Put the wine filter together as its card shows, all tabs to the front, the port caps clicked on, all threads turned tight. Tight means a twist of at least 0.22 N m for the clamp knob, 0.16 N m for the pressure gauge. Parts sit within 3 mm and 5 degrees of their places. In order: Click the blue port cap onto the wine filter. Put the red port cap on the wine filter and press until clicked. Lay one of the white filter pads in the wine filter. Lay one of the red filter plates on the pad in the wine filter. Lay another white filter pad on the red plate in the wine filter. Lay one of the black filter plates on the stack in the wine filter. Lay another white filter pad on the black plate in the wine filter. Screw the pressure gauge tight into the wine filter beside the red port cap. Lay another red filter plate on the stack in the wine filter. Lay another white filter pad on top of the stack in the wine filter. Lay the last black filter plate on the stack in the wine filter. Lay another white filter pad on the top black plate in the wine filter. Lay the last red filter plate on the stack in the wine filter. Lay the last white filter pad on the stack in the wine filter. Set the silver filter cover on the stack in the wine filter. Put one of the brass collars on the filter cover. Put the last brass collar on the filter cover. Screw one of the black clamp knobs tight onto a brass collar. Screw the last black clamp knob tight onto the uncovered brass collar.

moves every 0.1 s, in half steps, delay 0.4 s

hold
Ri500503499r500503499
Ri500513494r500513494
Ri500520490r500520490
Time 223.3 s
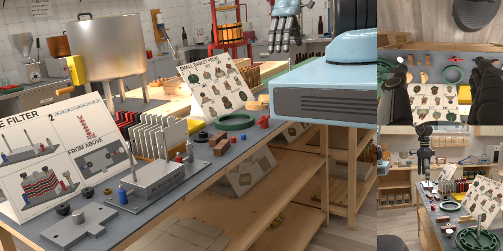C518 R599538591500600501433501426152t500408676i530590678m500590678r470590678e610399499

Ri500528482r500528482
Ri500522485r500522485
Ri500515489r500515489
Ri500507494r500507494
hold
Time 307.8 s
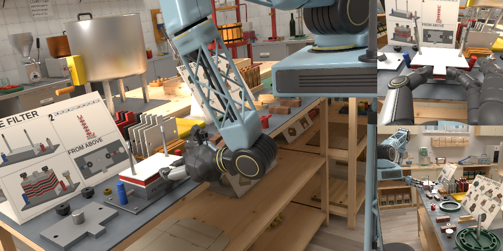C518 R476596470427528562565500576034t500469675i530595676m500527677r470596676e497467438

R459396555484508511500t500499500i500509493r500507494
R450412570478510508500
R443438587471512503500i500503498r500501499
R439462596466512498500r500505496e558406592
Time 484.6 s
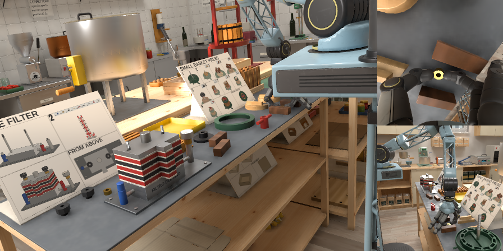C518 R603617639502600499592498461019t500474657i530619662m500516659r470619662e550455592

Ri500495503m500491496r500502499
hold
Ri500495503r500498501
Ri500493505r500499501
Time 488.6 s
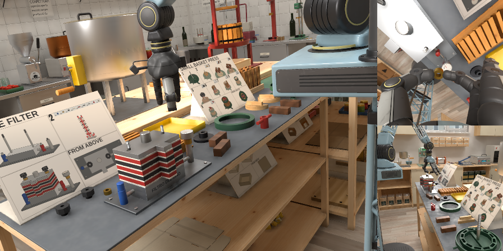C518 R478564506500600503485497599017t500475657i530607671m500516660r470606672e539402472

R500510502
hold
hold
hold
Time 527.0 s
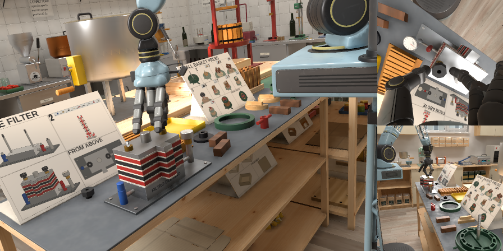C518 R470569496500600500479500402044t500465676i530625657m500533678r470625657e534403494

R502500502498386500500
R500500500498388500500
R500500502500394500500e500508545
R500500502500428500500
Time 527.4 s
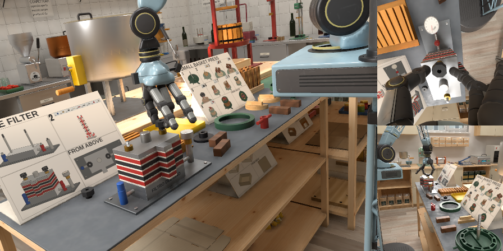C518 R471569496500600500556500417044t500465676i530625657m500533678r470625657e534403504

R500500500500468500500
hold
hold
R500500500500504500500
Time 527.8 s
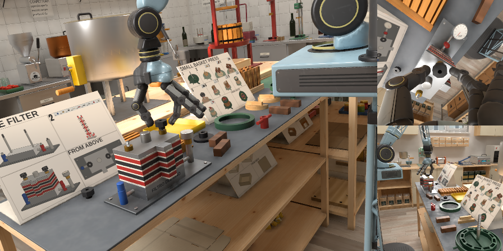C518 R471569497500600500598500483044t500465676i530625657m500533678r470625657e535405515

R500500500500504500500t500504500m500496500
R500498500500504500500t500508500m500493500
R502498500500508500500t500503500m500500501
R502500500500526500500t500506499i500497502m500492498r500499501
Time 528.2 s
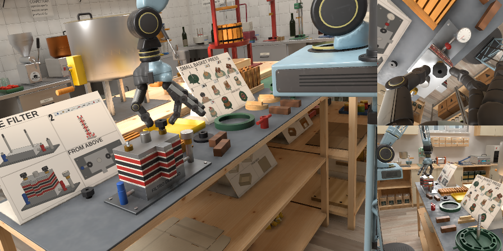C518 R471569497500600500600500497044t500465676i530625657m500533678r470625657e534405516

R500500500500548500500t500513496i500493506m500480493r500495504
R500500498500578500500t500521493i500493506m500469488r500492507
R500500498500600500500t500521493i500492506m500470488r500492506
R500498498500610500500t500521493i500492506m500469488r500492506
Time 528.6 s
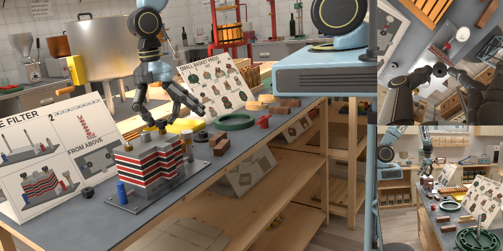C518 R471569497500600500600500492036t500469676i530625657m500529678r470625657e535405516

R500498498500612500500i500492506m500470488r500492506e501494443
R498500498502612500500t500521492i500492505r500492505
R498500498502612500500i500492505r500492505
R498498500500612500500i500492505r500492505
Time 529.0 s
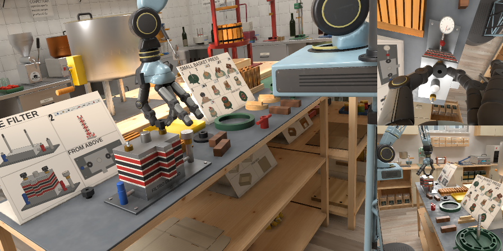C518 R471569496500600500584500446029t500472675i530618663m500524677r470618663e534404510

R498500500500612500500i500492505r500492505
R498500500500612500500i500492504r500492504
R498498500502612500500t500521493i500494503m500471488r500496502e498500445
R498500500502612500500i500495502r500497501
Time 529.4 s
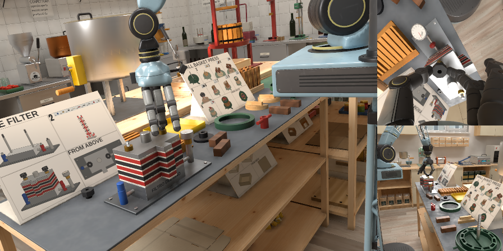C518 R471569496500600500520500402029t500472675i530608670m500524677r470608670e534403499

R498500500500612500500i500496502r500497501
R500500500500612500500
R500500500500612498500t500521493r500497501e498508445
R500500500500612498500
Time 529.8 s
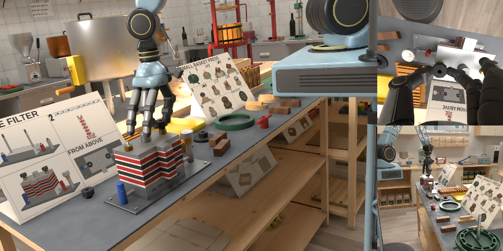C518 R470569497500600500443500418029t500472675i530598675m500524677r470599675e534403490

R500500500502612500500t500520493m500473489
R500500500502612500500
R500500498500612500500
R500500498500610500500e497514442
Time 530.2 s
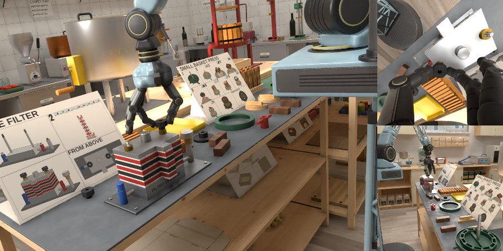C518 R470569497500600500401500484029t500472675i530595676m500524677r470596676e533404480

R500500500500608500500
R500500498500608498500
R500500498500608498500t500519493m500473489
R500500498500606500500e497524438
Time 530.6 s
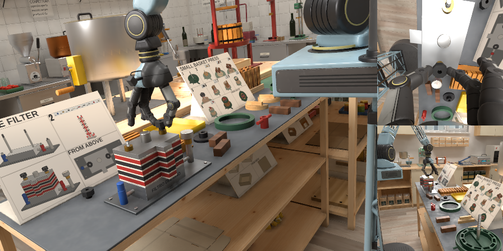C518 R470569497500600500420500560029t500472675i530595677m500524677r470595676e533406470

R500500498500606500500m500474489
R500500498500606500500
R500500498500604498500
R500500498500602498500m500472489
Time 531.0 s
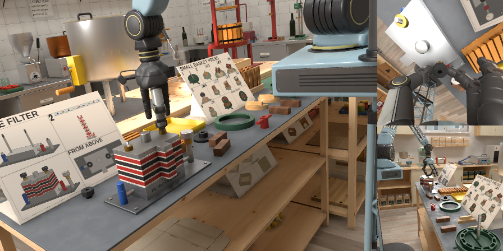C518 R471569497500600500494500600029t500472675i530595677m500524677r470595676e532410458

R500500498500598500500e497534442
R500500498500598500500
R500500498500598500500
R500500498500598500500
